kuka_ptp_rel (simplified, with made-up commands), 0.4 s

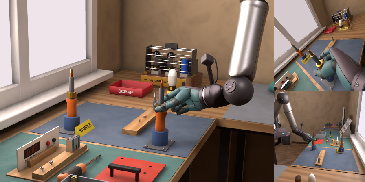R joints -2 53 35 130 26 -77 46, 508 218 116, 63 64 -44, 71 -70 0, 21, tips 15 22 125, 15 72 126, 6 44 74, -10 40 66, -21 39 60. Torso joints 643. Camera -308 1147 471, 68 -69 -25, -71 -70 2

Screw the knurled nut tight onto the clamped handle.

PTP_REL {A1 15.11, A2 -1.03, A3 -3.64, A4 -5.28, A5 -46.94, A6 20.77, A7 10.90}
GRIP(21.1)
